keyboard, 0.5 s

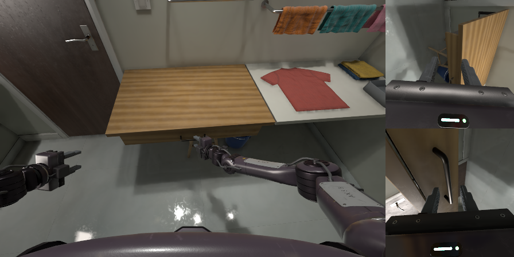R 20 736 480, -48 50 72, 5 84 -55, 40. L -425 527 262, 8 71 70, 8 -71 70, 45. Base. Head 0 52. Camera 1445, 0 79 61, 100 0 0

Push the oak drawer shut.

R> d25 r27 s37 e3 l2 z30 L> z27
